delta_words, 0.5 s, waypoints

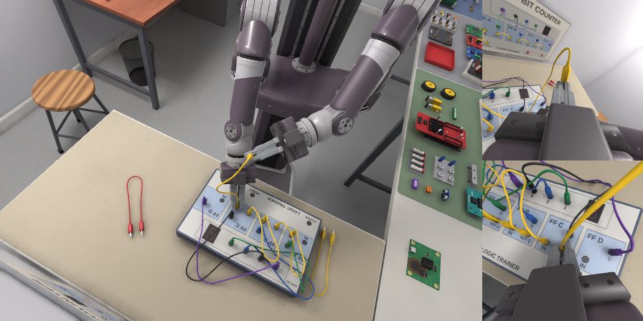R 80 733 335, 7 79 -60, -99 0 -12, 11. L 86 508 349, -89 26 -38, -46 -41 79, 3. Base. Camera 806, 10 83 55, 99 -12 0

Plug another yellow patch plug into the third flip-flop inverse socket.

R up 1 away 1 tipaway 1 open 15 L right 1 down 1 tipaway 0 close 3 B500500500
